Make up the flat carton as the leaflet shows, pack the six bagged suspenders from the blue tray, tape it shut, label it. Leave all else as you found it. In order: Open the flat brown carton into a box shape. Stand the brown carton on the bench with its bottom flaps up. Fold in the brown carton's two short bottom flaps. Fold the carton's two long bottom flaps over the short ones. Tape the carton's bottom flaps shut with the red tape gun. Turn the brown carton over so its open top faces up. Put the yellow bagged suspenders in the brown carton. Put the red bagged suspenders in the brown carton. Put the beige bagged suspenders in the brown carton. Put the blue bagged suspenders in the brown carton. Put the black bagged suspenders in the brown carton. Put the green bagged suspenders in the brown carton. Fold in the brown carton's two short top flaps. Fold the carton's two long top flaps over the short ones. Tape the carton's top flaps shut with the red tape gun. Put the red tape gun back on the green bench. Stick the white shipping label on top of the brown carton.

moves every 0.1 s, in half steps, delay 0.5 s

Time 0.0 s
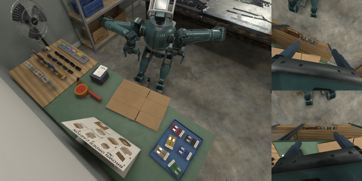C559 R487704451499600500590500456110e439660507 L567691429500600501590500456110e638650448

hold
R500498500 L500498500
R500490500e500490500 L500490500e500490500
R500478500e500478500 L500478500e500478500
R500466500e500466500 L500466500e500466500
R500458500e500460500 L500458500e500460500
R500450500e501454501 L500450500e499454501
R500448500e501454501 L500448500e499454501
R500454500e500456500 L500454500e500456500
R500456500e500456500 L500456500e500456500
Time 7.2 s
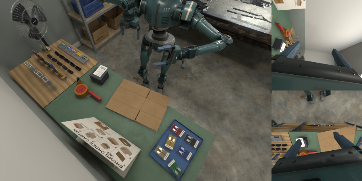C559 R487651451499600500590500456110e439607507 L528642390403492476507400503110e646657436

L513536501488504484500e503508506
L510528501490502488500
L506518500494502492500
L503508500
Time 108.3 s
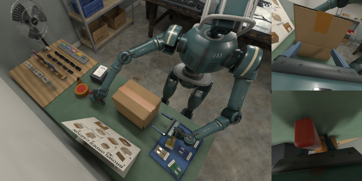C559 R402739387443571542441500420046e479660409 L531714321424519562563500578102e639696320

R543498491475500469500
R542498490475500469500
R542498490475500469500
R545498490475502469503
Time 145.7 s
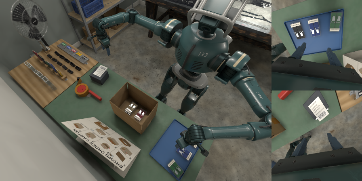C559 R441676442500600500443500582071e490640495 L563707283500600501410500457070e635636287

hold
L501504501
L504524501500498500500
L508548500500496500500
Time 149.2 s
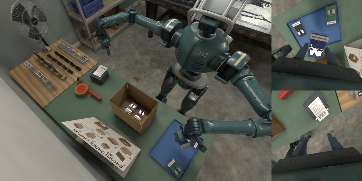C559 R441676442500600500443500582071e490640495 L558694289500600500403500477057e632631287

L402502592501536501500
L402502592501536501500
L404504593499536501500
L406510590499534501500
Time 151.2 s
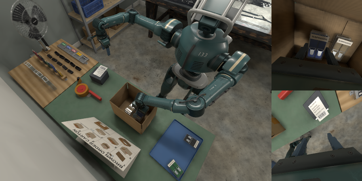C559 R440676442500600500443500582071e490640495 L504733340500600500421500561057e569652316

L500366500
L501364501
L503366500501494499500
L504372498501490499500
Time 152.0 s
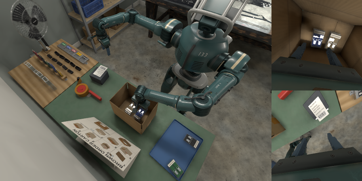C559 R441676442500600500443500582071e490640495 L504713340499600500421500561070e571639312

L619496430501462499500e615484431
L619502430500462500500e622488441
L617502431500464500500e625494452
L619504430501464499500
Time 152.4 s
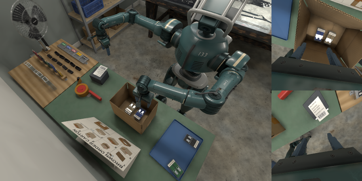C559 R440676442500600500443500582071e490640495 L507689338499600500415499553070e577627309

L616510430501460499500
L615524431500456497500
L605542439500454497500
L593560446499450499500
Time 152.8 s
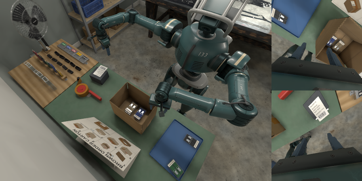C559 R440676442500600500443500582071e490640495 L532685324499600500404499527070e600623295

L581580453500446500500
L573594456500442500500
L566600460499440499500e557534509
L558598466499438499503
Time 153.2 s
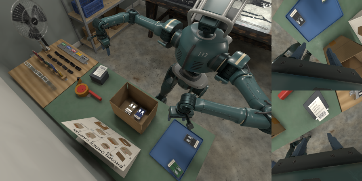C559 R441676442500600500443500582071e490640495 L556687310499600500400499499070e627626288

L550594470500436500500
L543588474500440500500
L528554485500462500500
L511520494
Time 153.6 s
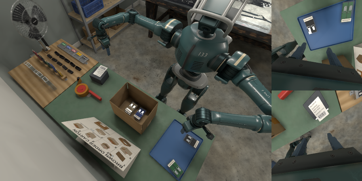C559 R440676442500600500443500582071e490640495 L574703299499600500408499461070e647635289

hold
hold
hold
hold
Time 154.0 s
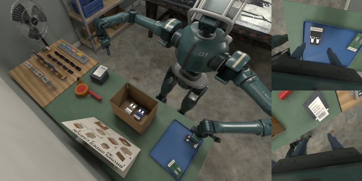C559 R440676442500600500443500582071e490640495 L585722293500600500434500424073e654641291

L499498501
L497498500
L497498500
hold
hold
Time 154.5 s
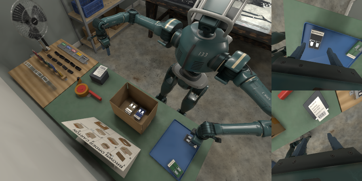C559 R440676442500600500443500582071e490640495 L586725292500600500439500421073e655642291

L500526506500504500500
L502550510500508500500
L502558507500508500500
L500550503500506500500
L500544503
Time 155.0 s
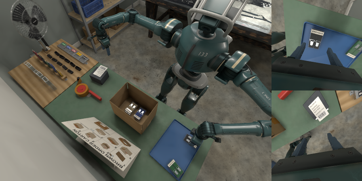C559 R440676442500600500443500582071e490640495 L586725292500600500439500421073e655642291

L500540500e483508495
L500524500e487502496
L499508499
hold
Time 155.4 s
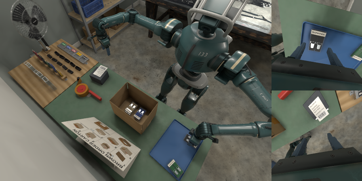C559 R440676442500600500443500582071e490640495 L586731294500600500436500423073e653645290

L501500501499500501481
hold
L500500500500500500500
hold
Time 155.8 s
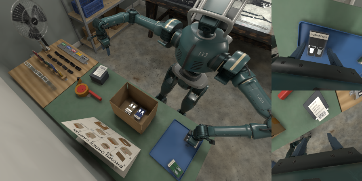C559 R440676442500600500443500582071e490640495 L586740294500600500435501424073e649647289

hold
hold
hold
hold
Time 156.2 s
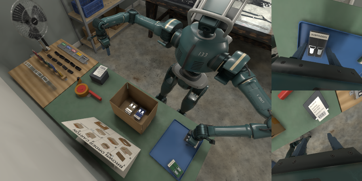C559 R440676442500600500443500582071e490640495 L586741294500600500435499424062e650647289

L500478500
L500452500
L496418502500506500500
L490396507500514500500
L475388515500534500500
L459392524501554499500e476462494
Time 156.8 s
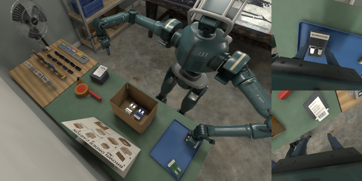C559 R440676442500600500443500582071e490640495 L586740294500600500435500424058e649647289

L448396531500562497500e456458489
L441396535500562500500e446452491
L437396540500558500500e439454493
L430396541500554500500
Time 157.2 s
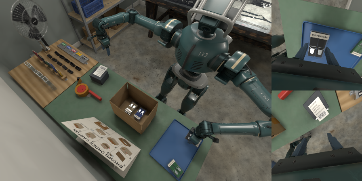C559 R441676442500600500443500582071e490640495 L585725294499600500432499427058e654642290

L420414546501550499500
L410432551501546499500
L399458560500540500500
L388476566500536500500e378474518
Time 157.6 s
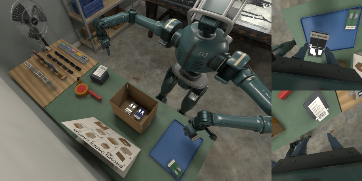C559 R440676442500600500443500582071e490640495 L575703300500600500408500461058e647634289

L381492570501534501500e370482530
L378498570501532501500
L378502570500530503500
L378502570500530503500
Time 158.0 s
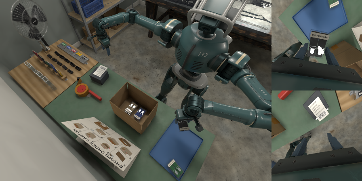C559 R441676442500600500443500582071e490640495 L561686308500600500400500493058e629625288

L380502572499532501500
L381504570499532501500
L391516563500530503500
L403534552500528503500
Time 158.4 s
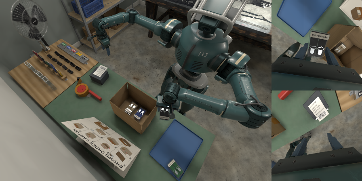C559 R440676442500600500443500582071e490640495 L535681324501600500403501523058e602621295

L435568533499522501500
L468600514499516501500
L489624500500510503500
L496636496501506501500
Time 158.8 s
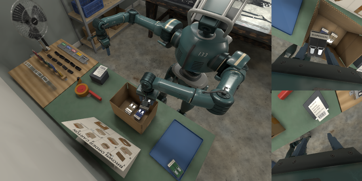C559 R440676442500600500443500582071e490640495 L509682339501600500410501544058e577623310

L500636497
L499626499
L500594500499500501500
L501560499499500501512
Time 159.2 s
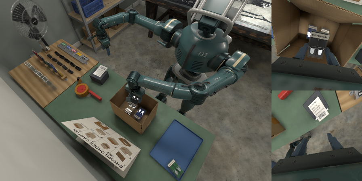C559 R440676442500600500443500582071e490640495 L495695347501600500419501559058e565633322

L501528499
hold
L499500499
L499490499
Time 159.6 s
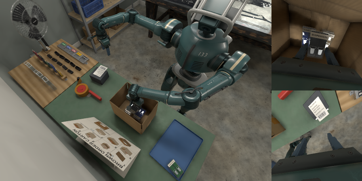C559 R440676442500600500443500582071e490640495 L495719347501600501421500561058e563648324

L500442500
L500388500
L501358501
L503358500
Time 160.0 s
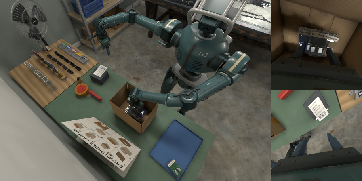C559 R440676442500600500443500582071e490640495 L495731347500600500421500561070e563653325

L504370496501492499500
L512386484501484499500
L533418452500478500500
L556452416500476500500e562460435
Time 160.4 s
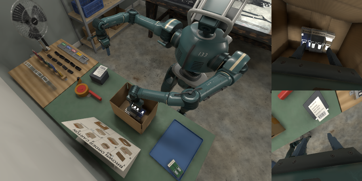C559 R440676442500600500443500582071e490640495 L495723346500600500421500561070e563646323

L570480391501472499500
L576494382500472497500
L578500382499472499500
L580500381500472500500
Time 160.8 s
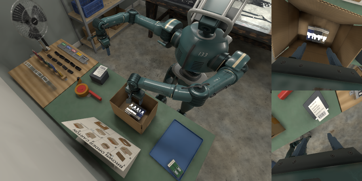C559 R440676442500600500443500582071e490640495 L496692345500600500418500557070e566631321

L580500381500472500500
L578500379500472500500
L578504379499472499500
L578510382500470497500
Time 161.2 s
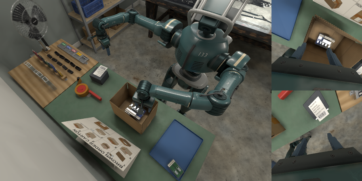C559 R441676442500600500443500582071e490640495 L509685325500600500408500540070e581626306

L575526389501464499500
L566546398500460500500
L557570411500454500500
L552588420500448500500e531534490
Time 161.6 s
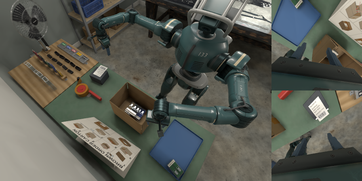C559 R440676442500600500443500582071e490640495 L526685300499600500402499520070e600626294

L546600429499444499500
L541602435497440500503
L537602442499436501500
L533592449499438501500
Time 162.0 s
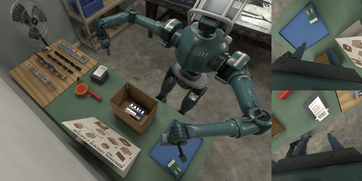C559 R441676442500600500443500582071e490640495 L541690277500600500400500495070e615630289

L520558469500460500500
hold
hold
hold
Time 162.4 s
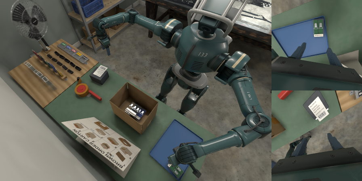C559 R440676442500600500443500582071e490640495 L552710261500600500410500456073e619639287

L496528502500504500503
L492554503500506500500
L492564503
L493554502
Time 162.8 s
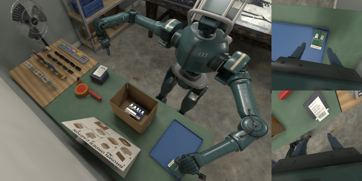C559 R440676442500600500443500582071e490640495 L556723254500600500427500432073e619645287

L499548501500502500500
L499540501
L500524500
L500510500
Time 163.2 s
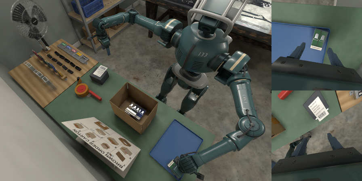C559 R441676442500600500443500582071e490640495 L555728255500600500425500433076e617648287

hold
L500502500500500500478
hold
hold
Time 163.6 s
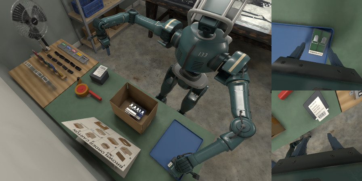C559 R440676442500600500443500582071e490640495 L555739255500600500424500434076e614653289

hold
hold
hold
hold
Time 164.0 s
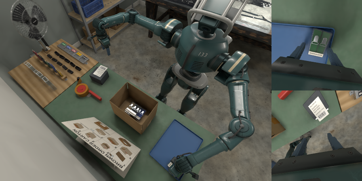C559 R440676442500600500443500582071e490640495 L555740255500600500424500435071e614654289

hold
L500480500
L500454500
L497416503500506500500
L495394512500514500500e521440492
L483384528500536500500
L474386544500554500500
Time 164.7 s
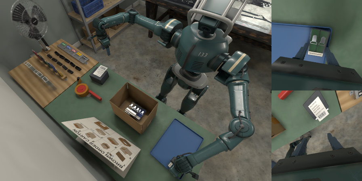C559 R440676442500600500443500582071e490640495 L555740255500600500424500435058e614654289

L466390555500560500500
L463390558500556500500
L459394565501552499500
L456402568501548499500
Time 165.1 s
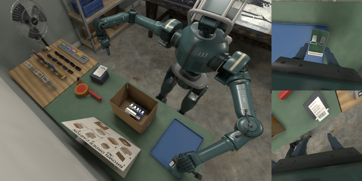C559 R440676442500600500443500582071e490640495 L554728256500600500423500437058e617646287

L450420579500544500500
L443440589500538500500
L436464602500534500500
L431482611500530500500e430480526
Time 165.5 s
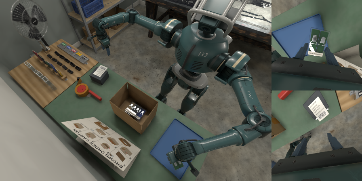C559 R440676442500600500443500582071e490640495 L547701266499600500404499474058e618635288

L427494615500528500500e425484532
L426498616500526500500e418488539
L427502618500524500500
L427502618500526500500
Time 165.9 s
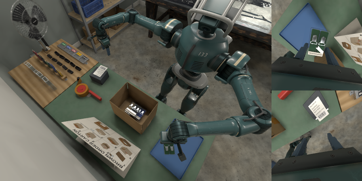C559 R440676442500600500443500582071e490640495 L539685280500600500400500502058e611627290

L426500616501526501500
L426500616501526501500
L428508613500526500500
L437522605500526500500
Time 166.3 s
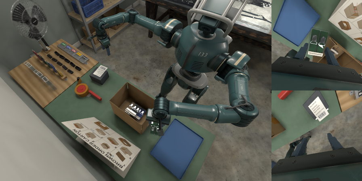C559 R440676442500600500443500582071e490640495 L524681303500600500403500524058e596624297

L454552574501522501500
L472580542500518503500
L488610516499512501500
L494626503500508500500
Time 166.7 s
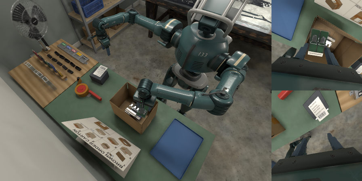C559 R440676442500600500443500582071e490640495 L506681331500600500410500544058e578624309

L499632499
L499624499
L500594500
L500560500500500503512
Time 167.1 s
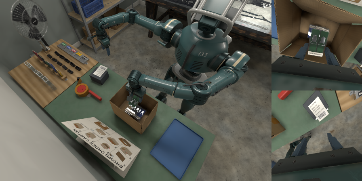C559 R440676442500600500443500582071e490640495 L497689347500600500418500557058e566630321

L501526499
L501508499
hold
L500492500
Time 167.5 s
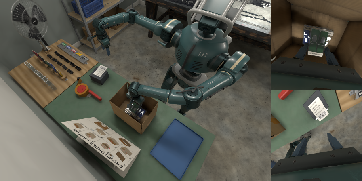C559 R440676442500600500443500582071e490640495 L496715348501600500421500561058e563645323

L500456500
L500416500
L500394500
L501392501
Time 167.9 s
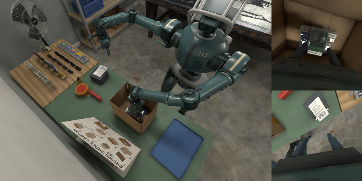C559 R440676442500600500443500582071e490640495 L496726348500600500421500561070e563649324

L501392499
L503392500
L501392501
L501400501
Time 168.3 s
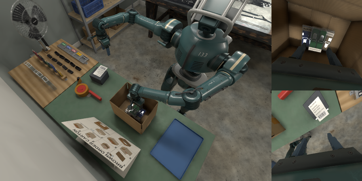C559 R440676442500600500443500582071e490640495 L496720348500600500421499561070e564644322

L500438500
L500478500
hold
L497500500499500499500
